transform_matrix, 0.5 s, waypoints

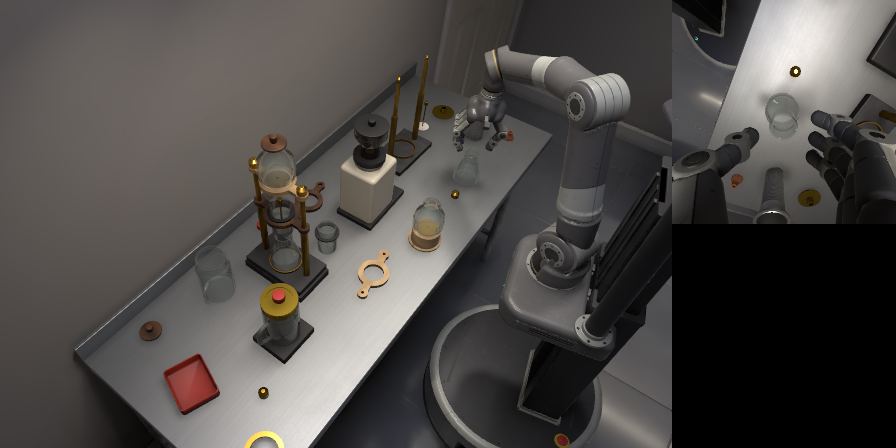R 377 -335 942, 3 1 -100, 98 19 4, 66, tips 0 -46 176, 30 44 178, 0 44 178, -30 44 178. Base. Camera 260 1011 2064, 26 -59 -77, -91 -41 1
matrix: -0.187 0.982 0.034 0.377 0.982 0.186 0.013 -0.335 0.006 0.036 -0.999 0.942; gripper: 0.066; thumb: 0.000 -0.046 0.176; index: 0.030 0.044 0.178; middle: 0.000 0.044 0.178; ring: -0.030 0.044 0.178
base: 0.000 0.000 0.000

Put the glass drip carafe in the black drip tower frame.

matrix: -0.187 0.982 0.037 0.378 0.982 0.187 0.005 -0.336 -0.002 0.038 -0.999 0.897; gripper: 0.028; thumb: 0.000 -0.029 0.176; index: 0.030 0.028 0.178; middle: 0.000 0.028 0.178; ring: -0.030 0.028 0.178
